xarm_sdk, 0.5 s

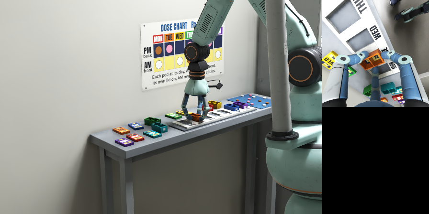R 402 75 881, 0 0 -100, -52 86 0, 34, tips 0 -27 147, 20 11 146, -21 12 147. Base. Camera -861 1261 1416, 75 -60 -28, -63 -78 -2
arm.set_servo_cartesian([401.6, 75.3, 880.6, 180.0, 0.1, -148.9])
arm.set_gripper_position(201)
arm.move_thumb(0.0, -26.9, 146.7)
arm.move_index(20.2, 11.4, 146.2)
arm.move_middle(-21.2, 11.8, 146.9)
base.move(0.0, 0.0, 0.0)

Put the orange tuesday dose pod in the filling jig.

arm.set_servo_cartesian([401.6, 75.3, 880.7, 180.0, 0.1, -148.9])
arm.set_gripper_position(247)
arm.move_thumb(0.0, -28.4, 146.7)
arm.move_index(24.5, 13.8, 146.2)
arm.move_middle(-25.4, 14.3, 146.9)
base.move(-0.1, 0.0, 0.0)
